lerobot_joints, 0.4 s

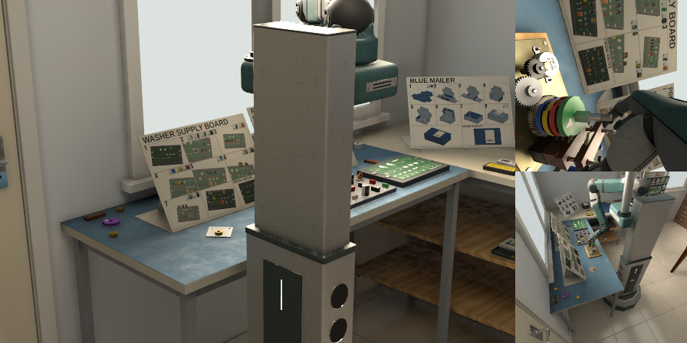R joints -57 86 118 -73 -50, 285 320 895, 58 5 -81, -8 100 0, 43, tips 15 8 125, 15 86 125, 6 45 63. Torso joints 942. Base. Camera -1331 -1189 1625, 65 70 -31, 73 -68 -1
{"j1.pos": -57.2, "j2.pos": 85.7, "j3.pos": 117.7, "j4.pos": -72.9, "j5.pos": -49.8, "grip.pos": 45, "thumb_x.pos": 15.3, "thumb_y.pos": 7.8, "thumb_z.pos": 124.8, "index_x.pos": 15.5, "index_y.pos": 86.2, "index_z.pos": 125.4, "middle_x.pos": 6.4, "middle_y.pos": 45.0, "middle_z.pos": 62.7, "t1.pos": 941.5, "forward.pos": 0.0, "left.pos": 0.0, "turn_left.pos": 0.0}

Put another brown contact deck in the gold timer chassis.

{"j1.pos": -57.2, "j2.pos": 88.7, "j3.pos": 114.4, "j4.pos": -72.6, "j5.pos": -49.8, "grip.pos": 28, "thumb_x.pos": 16.0, "thumb_y.pos": 17.9, "thumb_z.pos": 124.7, "index_x.pos": 16.0, "index_y.pos": 76.6, "index_z.pos": 125.3, "middle_x.pos": 6.3, "middle_y.pos": 45.0, "middle_z.pos": 62.6, "t1.pos": 941.6, "forward.pos": 0.1, "left.pos": 0.0, "turn_left.pos": 0.0}
